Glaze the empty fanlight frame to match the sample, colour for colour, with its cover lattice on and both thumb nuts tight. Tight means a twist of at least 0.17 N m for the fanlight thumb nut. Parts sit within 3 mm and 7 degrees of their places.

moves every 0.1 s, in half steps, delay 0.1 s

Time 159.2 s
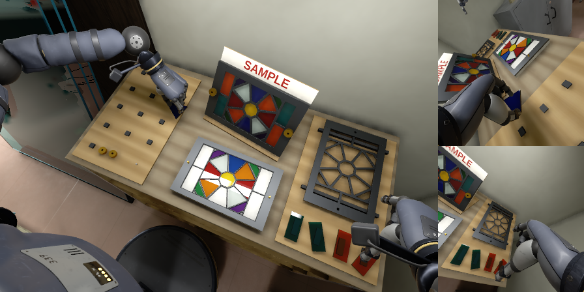C565 R569612266500600500554500584072t515488623i515606624m506544574r490540566l479539560e546568166 L462656360500600501425499566021t515479624i515431625m506455563r490458556l478458551e374594351

L559498381500566500500
L557500381501566502500e600502494
L557500381501564502500e606504486
L560500383498564501500e612504476
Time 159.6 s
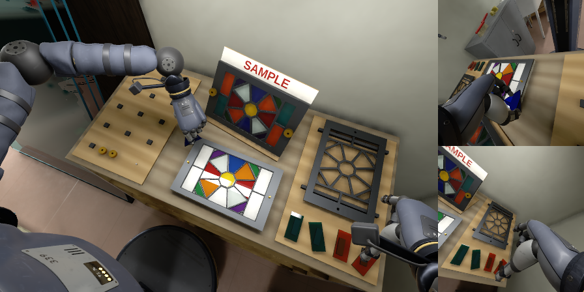C565 R569612266500600500554500584072t515488623i515606624m506544574r490540566l479539560e546568166 L475656335499600501466499594021t515479624i515431625m506455563r490458556l478458551e394595352

L560502383498562501500e619508465
L556504386500560500500e616508456
L552504393500558500500e613506446
L545508410500550500500e596506445
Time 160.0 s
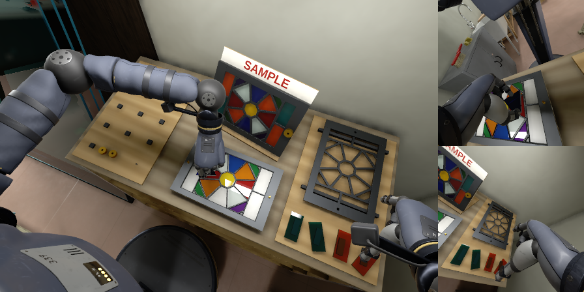C565 R570613266500600500554500584072t515488623i515606624m506544574r490540566l479539560e546568166 L488657310499600501512499599021t515479624i515431625m506455563r490458556l478458551e419596345

L533516428501538502500
L519524459500522500500e542528467
L508530485e516540483
L499520498
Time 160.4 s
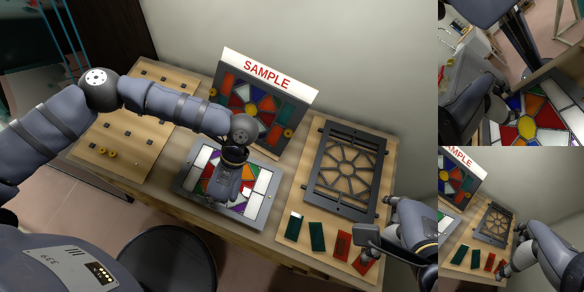C565 R570612266500600500554500584072t515488623i515606624m506544574r490540566l479539560e546568166 L496660294499600502541499591021t515479624i515431625m506455563r490458556l478458551e436599334

L498508501500500500500
hold
hold
L500504500
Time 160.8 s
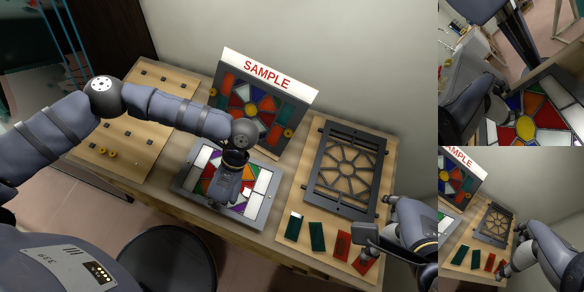C565 R570612266500600500554500584072t515488623i515606624m506544574r490540566l479539560e546568166 L496663294499600502541499591021t515479624i515431625m506455563r490458556l478458551e436603334

L500508500e499516498
L500510500e497526497
L500510500e497524497
L500508500e499512498
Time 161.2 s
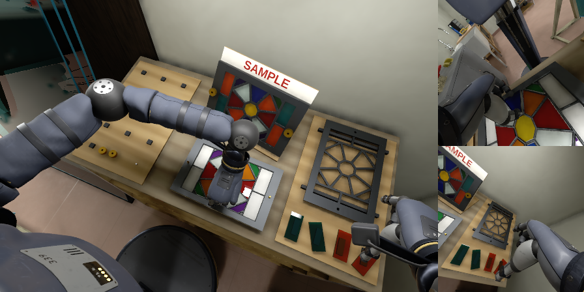C565 R570612266500600500554500584072t515488623i515606624m506544574r490540566l479539560e546568166 L496664294499600501541499591021t515479624i515431625m506455563r490458556l478458551e436606333

L498506501e500504500
hold
hold
hold
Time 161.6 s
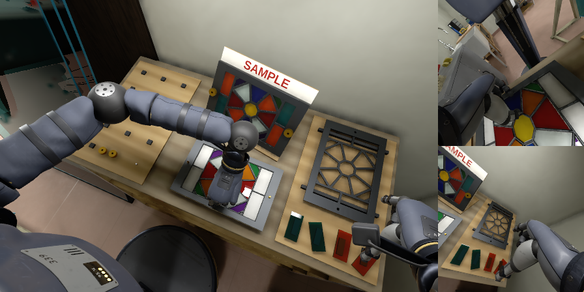C565 R570612266500600500554500584072t515488623i515606624m506544574r490540566l479539560e546568166 L496666294499600502541499591021t515479624i515431625m506455563r490458556l478458551e435608333

Lt501490498i501509498m500500501r500499501l500500501
Lt500495499i500503499m500501505r500500502l501501504
Lt500500499i500497500m500502508r500501505l501502506
Lt500502500i500495500m500500506r500502508
Li500495500m500500503
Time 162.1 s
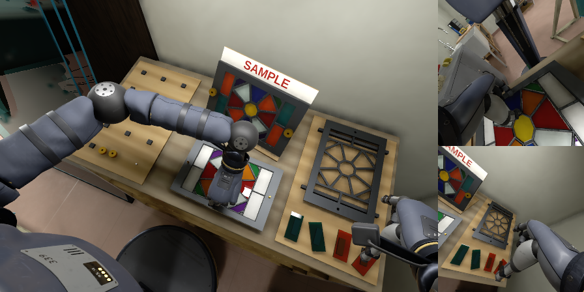C565 R570612266500600500554500584072t515488623i515606624m506544574r490540566l479539560e546568166 L496666294499600502541499591020t515479624i515430625m506457569r490459560l479460555e435607333

Li499494501m500500502r500500505l500500502
L499498498m500500502r500500502
L499494498i499494500m500500502l500500502
L499482498i499495500m500500502
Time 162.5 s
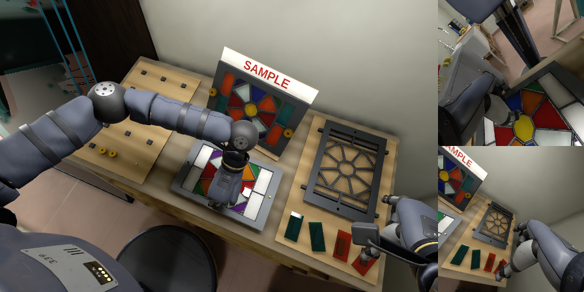C565 R570612266500600500554500584072t515488623i515606624m506544574r490540566l479539560e546568166 L496665294499600502541499591025t515481624i515425626m506457572r490460566l478460558e435607333

L500462500i500501500m500500502l500501501
L494440508500494500500
L483420522500480500500e464454533
L469420542499460498500
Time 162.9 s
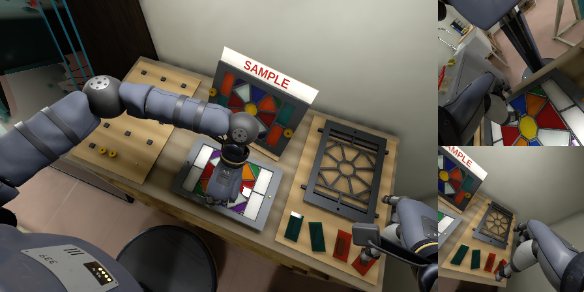C565 R570612266500600500554500584072t515488623i515606624m506544574r490540566l479539560e546568166 L495655295499600502538499593025t515481624i515424626m506457574r490460566l478461559e434604335

L454442565499438498500i500501500l501500500
L446464578500426500500
L442478581500422500500e365486550
L442486579499422498500e363486538
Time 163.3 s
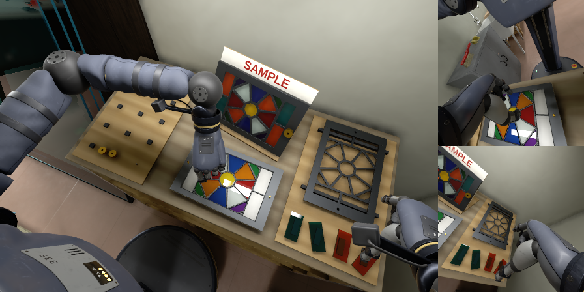C565 R570612266500600500554500584072t515488623i515606624m506544574r490540566l479539560e546568166 L485644309499600502492498600025t515481624i515425626m506457574r490460566l479461559e414597346

L444494579499422498500e366488525
L444498579500422500500e374490512
L444498579500424500500e382486501
L442500579499424498500e381488491
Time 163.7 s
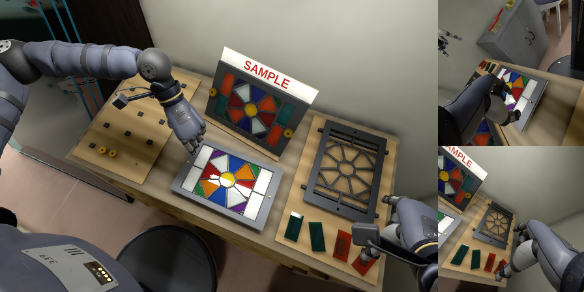C565 R570612266500600500554500584072t515488623i515606624m506544574r490540566l479539560e546568166 L473643326499600501438498578025t515481624i515425626m506457574r490460566l479461559e385594352

L444500579499422498500e389486484
L444500579500422500500
L444500579500422500500
L444500579500422500500
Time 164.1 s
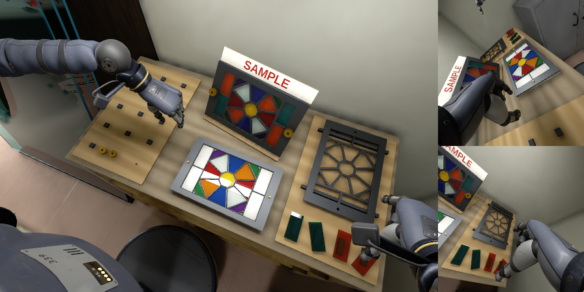C565 R569612266500600500554500584072t515488623i515606624m506544574r490540566l479539560e546568166 L460643343499600501405499531025t515481624i515425626m506457574r490460566l479461559e362591349

L444498579500422500500
L444500579500422500500
L444500581500422500500
L446502578500424500500
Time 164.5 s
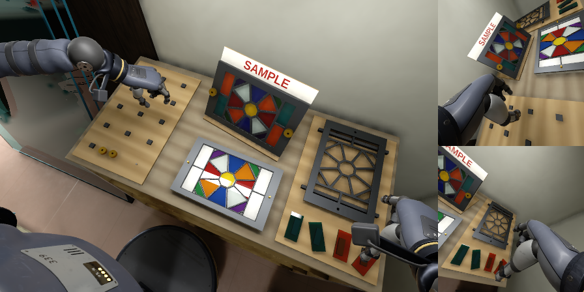C565 R569612266500600500554500584072t515488623i515606624m506544574r490540566l479539560e546568166 L448643360500600500404500473025t515481624i515425626m506457574r490460566l479461559e347590343

L447504576500426500500e480496487
L453504568500432500500e485494492
L461504559501442502500
L471512542501458502500
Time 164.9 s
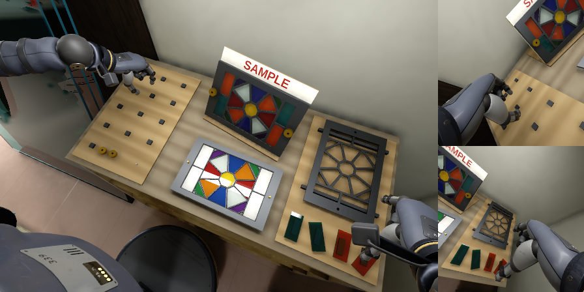C565 R570612266500600500554500584072t515488623i515606624m506544574r490540566l479539560e546568166 L437643376501600500430500428025t515481624i515425626m506457574r490460566l479461559e341590339

L482520524501476502500
L491518513501488502500
hold
L500502500
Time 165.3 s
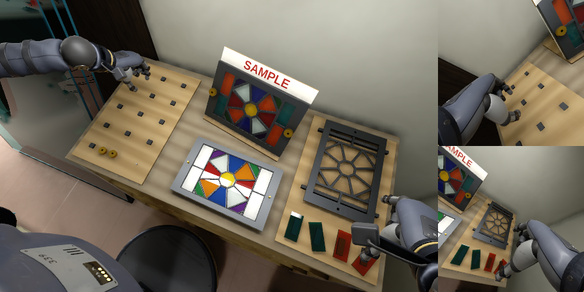C565 R570612266500600500554500584072t515488623i515606624m506544574r490540566l479539560e546568166 L433646381500600500443500418025t515481624i515425626m506457574r490460566l479461559e341591340

hold
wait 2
R501502496498496501500
R503508489496490501500
R504512484494484502500
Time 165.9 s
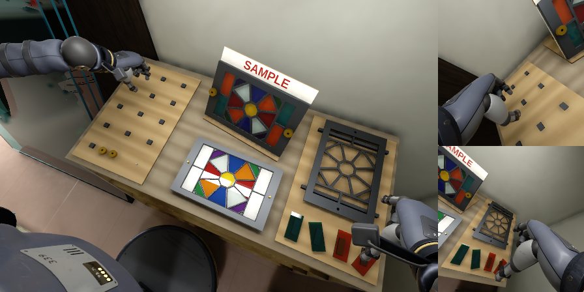C565 R570613266500600500553500585072t515488623i515606624m506544574r490540566l479539560e546568166 L433647381500600500443500418025t515481624i515425626m506457574r490460566l479461559e341591340

R503516480492478502500
R500520477490470503500
R498522478491462505500
R494524481493456504500e505536494
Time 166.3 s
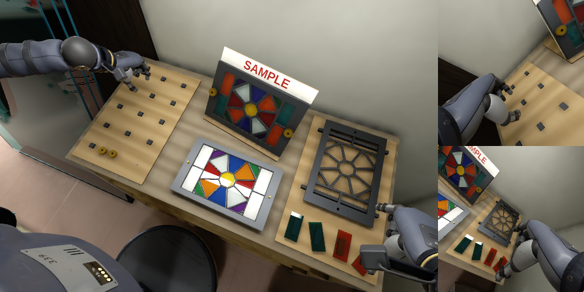C565 R570616262499600494539506592072t515488623i515606624m506544574r490540566l479539560e547573164 L433647381500600500443500418025t515481624i515425626m506457574r490460566l479461559e341591340

R492524486497452505500e508542500
R490522493501448504500e509540502
R487518498505448503500e510536507
R485516500507450502500e511538509
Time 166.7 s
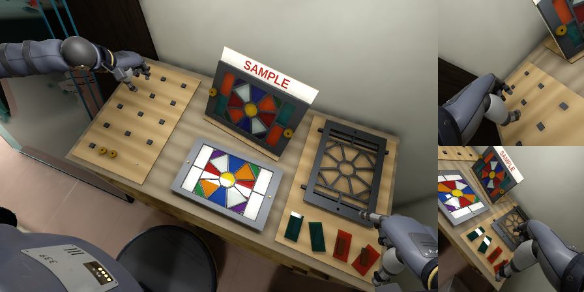C565 R568621259498600492504508600072t515488623i515606624m506544574r490540566l479539560e548581163 L433646381500600500443500418025t515481624i515425626m506457574r490460566l479461559e341591340

R485512506509454502500
R488510508508460500500
R490506507508470500500
R493502504506480500500
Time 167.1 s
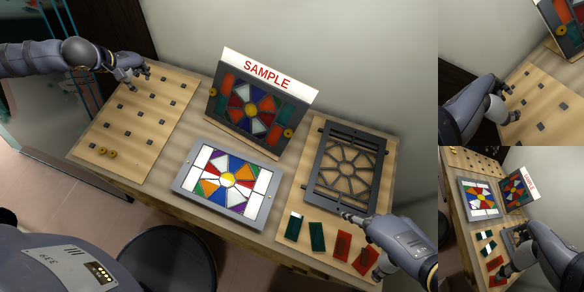C565 R565624260500600497470503595072t515488623i515606624m506544574r490540566l479539560e550588166 L433647381500600500443500418025t515481624i515425626m506457574r490460566l479461559e341591340

R496502501502490499500
hold
R500500500500500500500
hold
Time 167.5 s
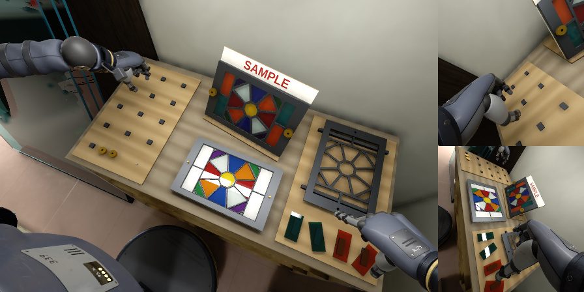C565 R565624261500600500461500592072t515488623i515606624m506544574r490540566l479539560e551589167 L433647381500600500443500418025t515481624i515425626m506457574r490460566l479461559e341591340

hold
R493484504500492500500t500507502i500493502
R484468511500482500500t500512501i500489501e519536528
R471472521500462500500t500511501i500488501e529554556
R455488532500442500500t500511500i500488500e533572586
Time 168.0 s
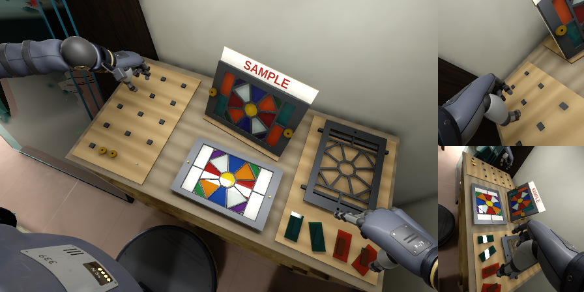C565 R562620262500600500452500588058t515497625i515596626m506544574r490540566l479539560e552593169 L433646381500600500443500418025t515481624i515425626m506457574r490460566l479461559e341591340

R443502541500428500500t500510500i500488500e533572607
R443520541498426501500t500511500i500488500
R453562532498438501500t500511500i500488500
R466608520500458500500t500510500i500495500
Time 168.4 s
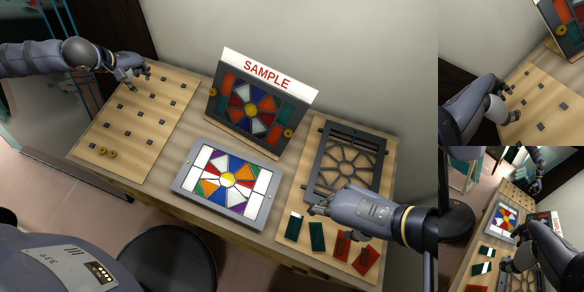C565 R551622270500600500415500553038t515509625i515581625m506544574r490540566l479539560e559607190 L433647381499600500443500418025t515481624i515425626m506457574r490460566l479461559e341591340

R481630508501480502500t500509500i500495500
R494628502501492502500t500502499i500495499l500500499
R500612500t501512498i501483497m501500498r500500497l500500498
R500592500t500501500i500498500m501500500r499500500l500500499
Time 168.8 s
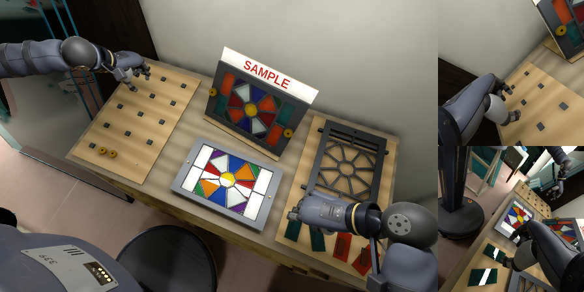C565 R547650272499600500408499540025t515518624i516573625m506543574r490540566l479539559e557616192 L433646381500600500443500418025t515481624i515425626m506457574r490460566l479461559e341591340

R500570500t501512498i501491498m500500499r500500499l500500499
R500548500t499496501i499508502m500500501r500500501l500500501
R500524500i499506501r500500501
R499508498m500500501
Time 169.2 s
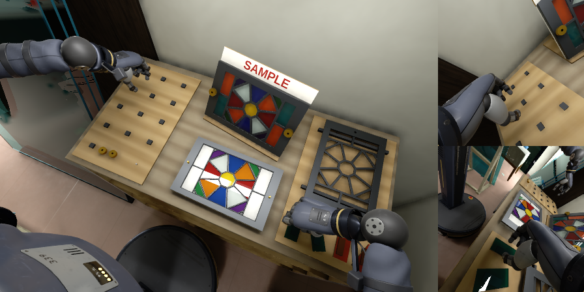C565 R547663272499600500408499540017t516524624i516569625m506543573r490540565l479539559e555621190 L433647381500600500443500418025t515481624i515425626m506457574r490460566l479461559e341591340

hold
hold
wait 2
R499506502
R499512502
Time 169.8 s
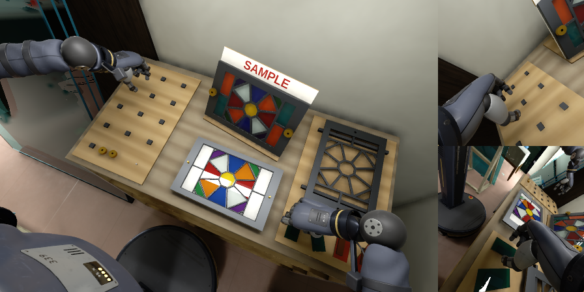C565 R547664272499600500408499540024t515520625i515574625m506543574r490540566l478539559e554621190 L433647381500600500443500418025t515481624i515425626m506457574r490460566l479461559e341591340

R501514502
R500512500
R500508500
hold
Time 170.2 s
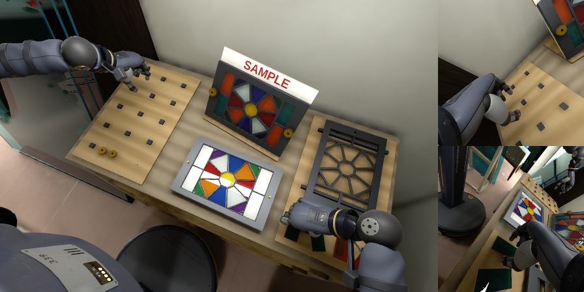C565 R547666272499600500408499540024t515520625i515574625m506543574r490540566l478539559e554622190 L433647381500600500443500418025t515481624i515425626m506457574r490460566l479461559e341591340

hold
hold
Rt500506500i500495500
hold
Rt500506500i500495500
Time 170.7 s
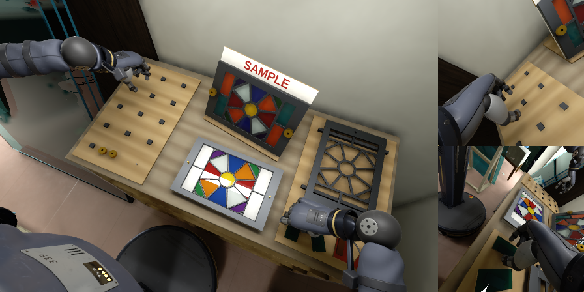C565 R547667272499600500408499540020t515522625i515571625m506543574r490540566l478539559e554622190 L433647381500600500443500418025t515481624i515425626m506457574r490460566l479461559e341591340

Rt500505500i500495500
Rt500505500i500495500
Rt500502499i500498499
Rt501507498i501494498m500500499r500500499l500500499
Rt501509498i501492498m500500497r500500497l501500498
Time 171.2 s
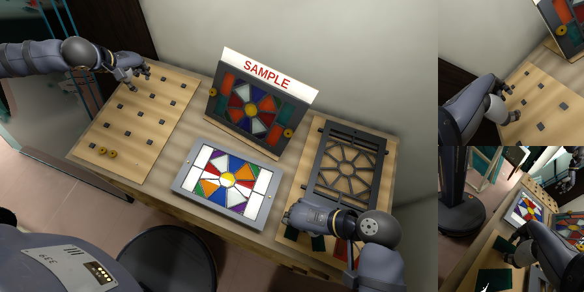C565 R547666272500600500408499540014t515527625i515567626m506543574r490540566l478539559e554622190 L433646381500600500443500418025t515481624i515425626m506457574r490460566l479461559e341591340

R500500500t501509498i501492498l501500497
Rt501507498i501492498m500500497r500500497
R500498500500502500500t501508498i501491498m500500497r500500497l501500497
Rt501510498i501490498m500500497r500500497
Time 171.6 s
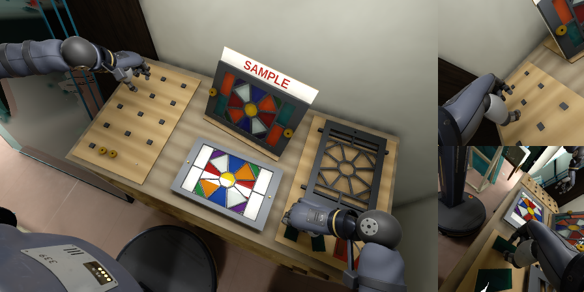C565 R547666272500600500408500540008t515531624i516564625m507543571r490540563l479539557e554622190 L433647381500600500443500418025t515481624i515425626m506457574r490460566l479461559e341591340

R500496500t500511497i501489497m500500497r500500497l500501498
R500496500m500500497r500501497l500500498
R500492500
R499486498t501511497m500500497r500501498l500501498
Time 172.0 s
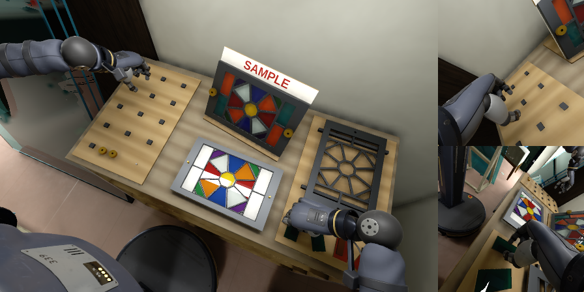C565 R547666272500600500409499541008t515531624i515563625m507544567r490540559l479540554e554622190 L433647381500600500443500418025t515481624i515425626m506457574r490460566l479461559e341591340

R499480498
R500474500
R501476502m500501498r500501499l500501499e504488501
hold
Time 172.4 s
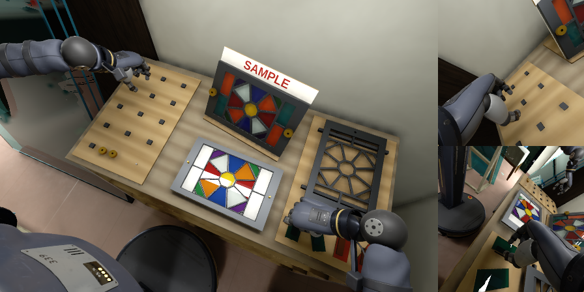C565 R547662272500600500409500541008t515531624i515563625m507544564r490541558l478541552e555621190 L433646381500600500443500418025t515481624i515425626m506457574r490460566l479461559e341591340

hold
Rr499501499
hold
R495492506
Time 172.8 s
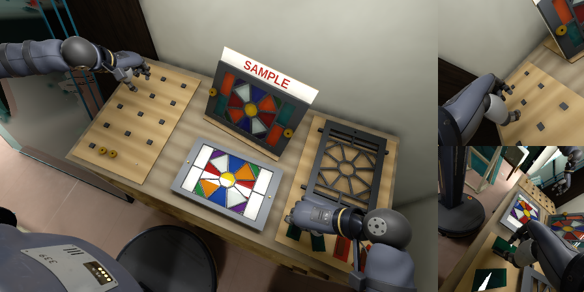C565 R547660272500600500409500541008t515531624i515563625m507545563r490542556l478541551e555620190 L433647381500600500443500418025t515481624i515425626m506457574r490460566l479461559e341591340

R490480515
R477476542498500501500
R461484574496500501500
R447492597495500504500
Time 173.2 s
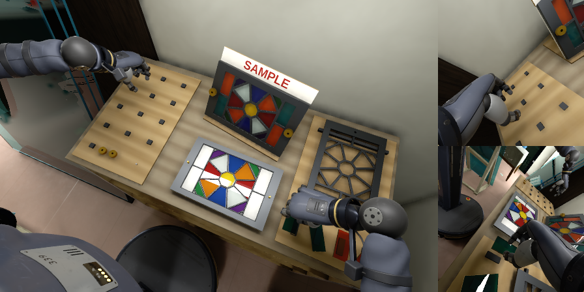C565 R544657279499600499409499541008t515531624i515563625m507545563r490543556l478541551e555621194 L433646381500600500443500418025t515481624i515425626m506457574r490460566l479461559e341591340

R441498607495500504500
R446504599494502502500
R453512582496502501500
R468522555499500502500
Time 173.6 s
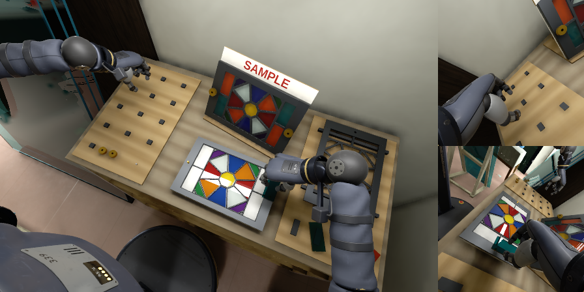C565 R532657300497600494409500541008t515531624i515563625m507545563r490543556l478541551e553628218 L433647381499600500443500418025t515481624i515425626m506457574r490460566l479461559e341591340

R486530525
R497528505
hold
R500502500
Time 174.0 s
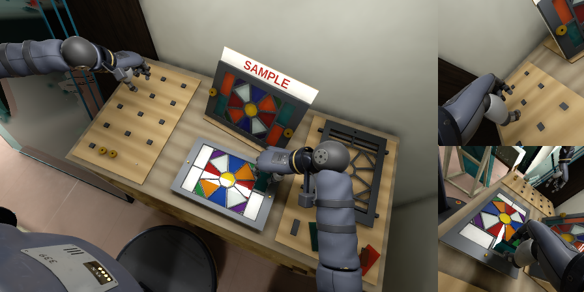C565 R529663305496600494409499541008t515531624i515563625m507545563r490543556l478541551e550631225 L433647381500600500443500418025t515481624i515425626m506457574r490460566l479461559e341591340

hold
R500500500
R500504500
R501508498
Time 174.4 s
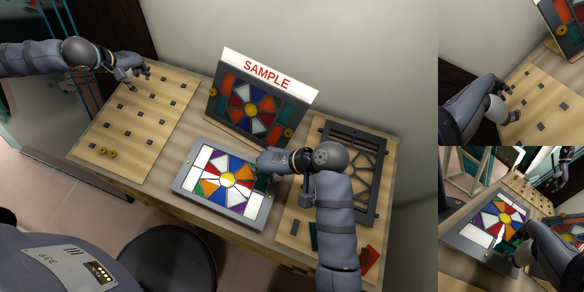C565 R529663305496600494409499541008t515531624i515563625m507545563r490543556l478541551e550631225 L433647381500600500443500418025t515481624i515425626m506457574r490460566l479461559e341591340

R499510498500502500500
R500510500
R500510500
hold
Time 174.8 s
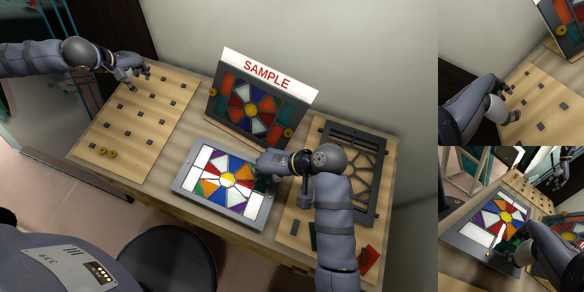C565 R529665305496600494409499542008t515531624i515563625m507545563r490543556l478541551e550632224 L433647381500600500443500418025t515481624i515425626m506457574r490460566l479461559e341591340

R500504500
hold
hold
hold
Rt501510497i502491497m500500501
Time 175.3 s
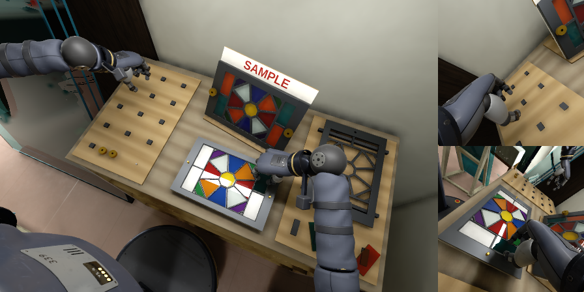C565 R529666305496600494409499542008t515531624i515563625m507545563r490543556l478541551e550632224 L433647381500600500443500418025t515481624i515425626m506457574r490460566l479461559e341591340

R499498498t501504499i501496499m500499505r500500502l500500502
Rt500498500i500502500m500499509r500498507l501497505
Rt499496500i499504500m500499506r501498509l501498505
Rt499495500i499505500l500499503
